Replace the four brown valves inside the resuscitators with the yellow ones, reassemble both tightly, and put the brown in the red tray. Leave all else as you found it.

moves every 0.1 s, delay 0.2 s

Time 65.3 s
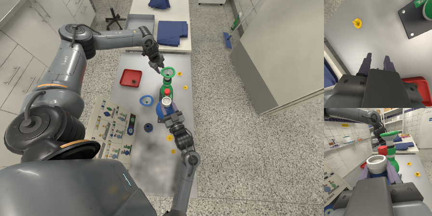C568 R502637316463500593593500537047e509649180 L498668395528595514442529424038e421573345 E549567

L549499513488459485500
L549502512488461485500
L547506512489465486500
L540512510490471488500
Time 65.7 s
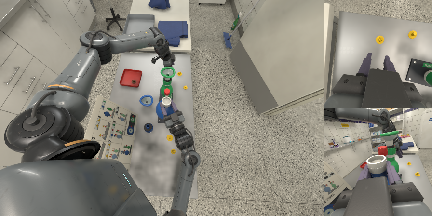C568 R502637316463500593593500537047e509649180 L519667401538591519505518402038e434580345 E549567

L526517507493481492500
L512520504496489495500
L503517502498495497500
L500510501
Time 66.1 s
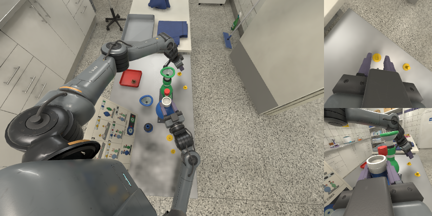C568 R502637316463500593593500537047e509649180 L534674405544587523544501410038e452589341 E549567

L501504500
hold
L500500500
hold
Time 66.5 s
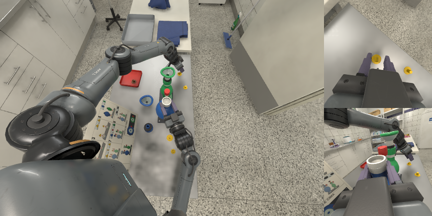C568 R502637316463500593593500537047e509649180 L534677405545587522545500411038e453591340 E549567

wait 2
L501510501
L501519501
L501519500
L500514500
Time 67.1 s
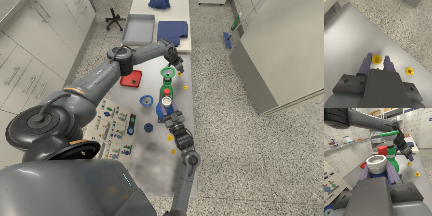C568 R502637316463500593593500537047e509649180 L534679405545587523545500411038e454591339 E549567

L500510500
L500507501
L500504500
hold
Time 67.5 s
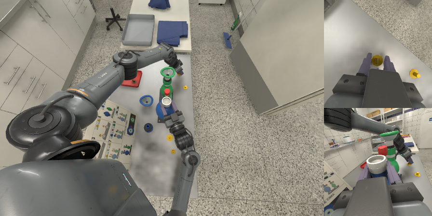C568 R502637316463500593593500537047e509649180 L534685405545587523545500411038e459595337 E549567

hold
L500500500500499500462
hold
L500500500
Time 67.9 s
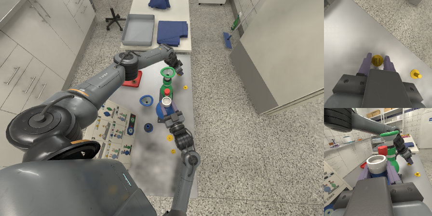C568 R502637316463500593593500537047e509649180 L534686405545587523545500411038e459595337 E549567

hold
hold
hold
hold
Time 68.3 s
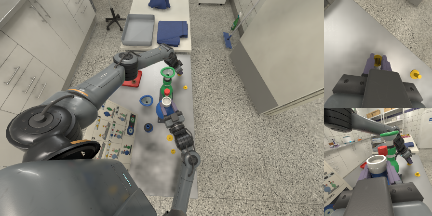C568 R502637316463500593593500537047e509649180 L534686405545587523546500411015e459595337 E549567

hold
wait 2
L500491500
L500481500501501501500e488486509
L500471497503506503500
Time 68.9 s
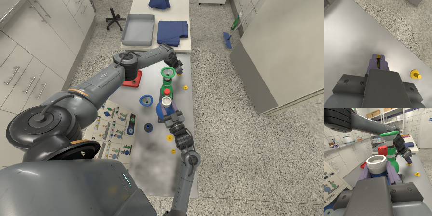C568 R502637316463500593593500537047e509649180 L534686405545587523546500411011e459595337 E549567

L501465491505512507500
L502463479508521512500
L504463467510530516500
L504466460511535519500
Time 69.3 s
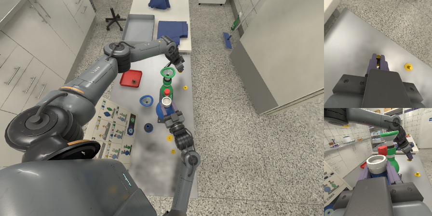C568 R502637316463500593593500537047e509649180 L534672402541588523534509406011e452588341 E549567

L504469458511538521500
L504472456509540521500
L504475456508541521500
Re500500500 L503476457506542521500e525472495
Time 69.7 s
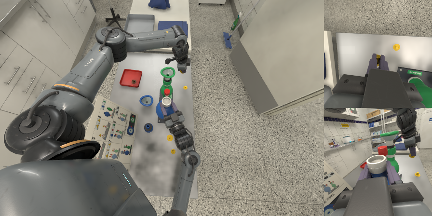C568 R502637316463500593593500537047e509649180 L536658385526594520476527407011e451575344 E549567

L502476457503543521500e527470493
L500476458501544520500e528461489
L498476458500545520500e531449483
L494475459498545520500e530449479
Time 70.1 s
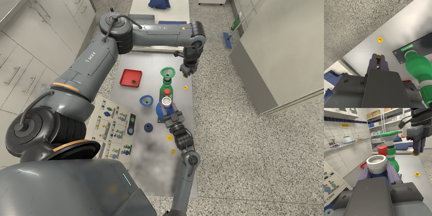C568 R502637316463500593593500537047e509649180 L537648366509598516419517443011e460564342 E549567

L490474460495544520500e525460479
L487474461492544519500e520463478
L484473462491544518500e517464477
L480472463489543517500e513462475
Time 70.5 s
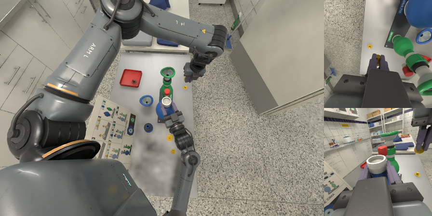C568 R502637316463500593593500537047e509649180 L534637348490599513401489507011e472544335 E549567

L475473464486543517500e508464476
L470473466484542516500e503466478
L467473467483540516500e500466477
L464474467482538515500e496469479
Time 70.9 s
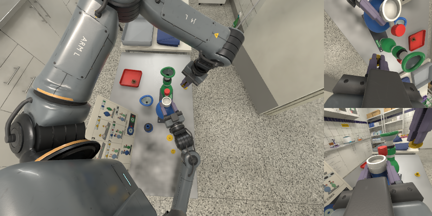C568 R502637316463500593593500537047e509649180 L524625333472596508432474568011e476527325 E549567

L463478468482535513500e492475484
L466486472484529511500
L473496476486522508500
L483509484489515506500
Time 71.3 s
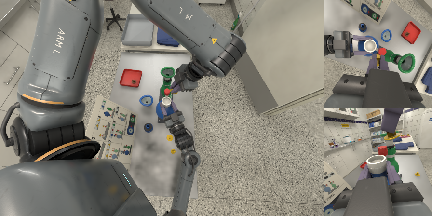C568 R502637316463500593593500537047e509649180 L508615319456590505483486598011e474514317 E549567

L491518492493510504500
L497517497497505502500
L500511499499502500500
hold
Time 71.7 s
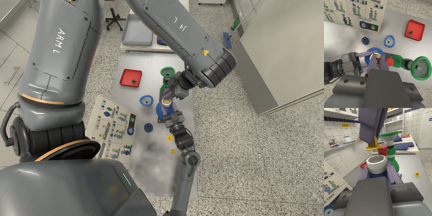C568 R502637316463500593593500537047e509649180 L501620313450586503505500600011e475515317 E549567

hold
hold
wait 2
L501505500499500492500
L502509500499500485500
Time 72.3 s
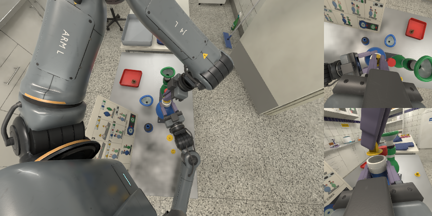C568 R502637316463500593593500537047e509649180 L501621313450587503505500600011e475516317 E549567

L500509500499500486500
L500507500499500490500
L500505499500500494500e487506511
L499504500
